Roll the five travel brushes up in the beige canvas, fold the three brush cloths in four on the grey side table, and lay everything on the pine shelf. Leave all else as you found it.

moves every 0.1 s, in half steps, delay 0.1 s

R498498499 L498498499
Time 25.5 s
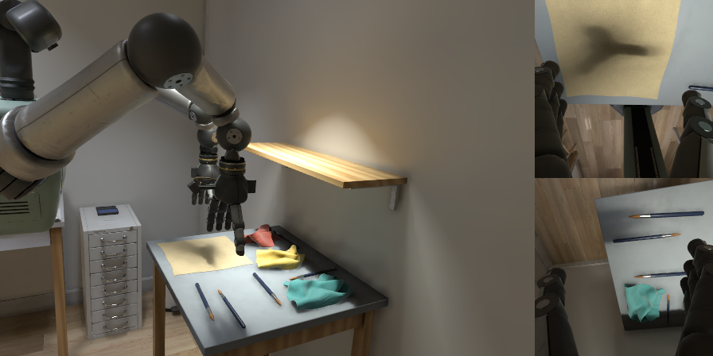C513 R482581457500600500459500591126t500425645i523574647m500574647r477574647e461488389 L457594550500600500540500408126t500576645i523426647m500426647r477426647e393499581

R496498499 L497498498
R494498498 L494498498 B502500500
R491498496 L491498496 B504500500
R489498495 L489500495 B506500500
R484500495 L484500495 B507500500
R481500492 L481498492 B509500500
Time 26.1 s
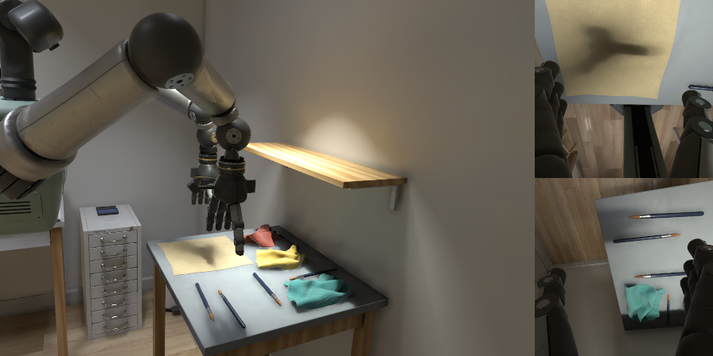C513 R482580457500600501460500591126t500425645i523574647m500574647r477574647e462488388 L457594550500600500540500408126t500576645i523426647m500426647r477426647e394499582

R478498490 L478498490 B511500500
R476498489 L476498489 B512500500
R475498491 L476500489 B513500500
R472498488 L473498490 B514500500
R470498487 L470498487 B515500500
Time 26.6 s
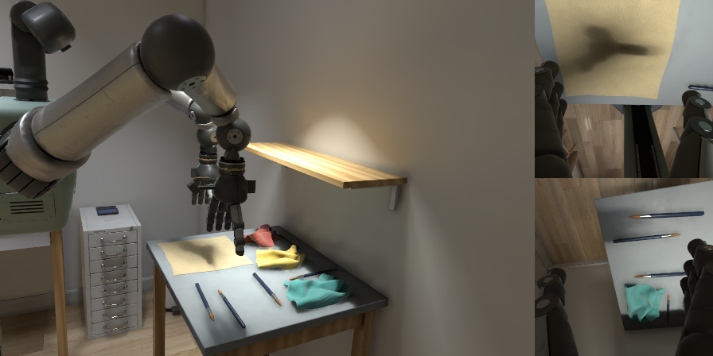C513 R482581457500600501459500591126t500425645i523574647m500574647r477574647e466489387 L457594550500600500540500408126t500576645i523426647m500426647r477426647e397498587

R470498487 L468500486 B515500500
R468498486 L468498486 B516500500
R470498487e493496488 L470498487 B516500500
R468498486e491496489 L468498486 B517500500
R470498487e493498488 L470500487 B516500500
